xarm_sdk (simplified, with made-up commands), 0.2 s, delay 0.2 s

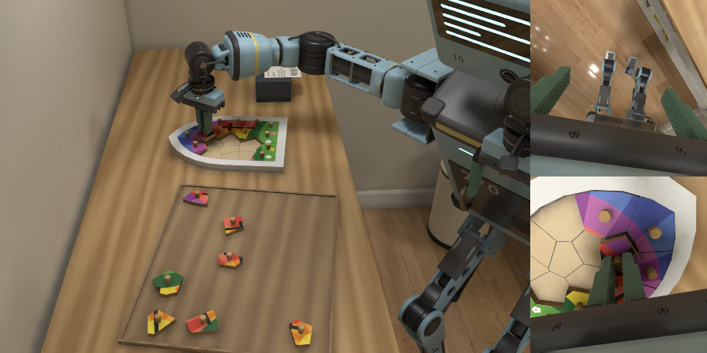R 365 -736 54, 0 0 -100, 32 -95 0, 11. L 350 107 289, 0 0 -100, 0 -100 0, 110. Base. Camera 1142 413 915, -52 -61 -60, -75 66 -1
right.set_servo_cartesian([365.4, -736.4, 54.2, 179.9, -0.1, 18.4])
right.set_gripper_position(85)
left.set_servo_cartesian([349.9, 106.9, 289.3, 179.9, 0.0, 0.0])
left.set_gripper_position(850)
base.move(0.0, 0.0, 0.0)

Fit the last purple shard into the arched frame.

right.set_servo_cartesian([366.4, -735.8, 51.6, 179.9, -0.2, 18.9])
right.set_gripper_position(52)
left.set_servo_cartesian([349.7, 107.0, 289.3, 179.9, 0.0, 0.0])
